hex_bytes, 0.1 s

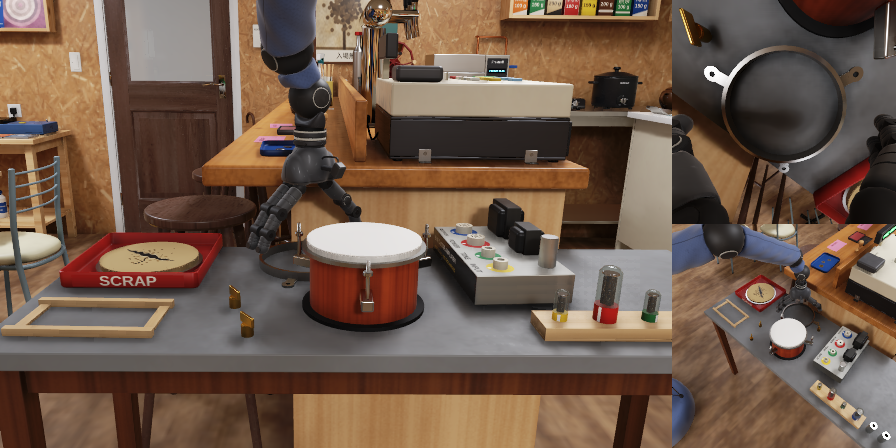R -47 318 1034, 0 100 0, -75 0 -66, 152, tips 0 -119 156, 15 118 160, -15 118 160. Base. Camera 369, 0 27 96, 100 -1 0

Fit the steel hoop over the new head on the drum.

7FC7FD87C800800800000800800800800800800800800800800800800
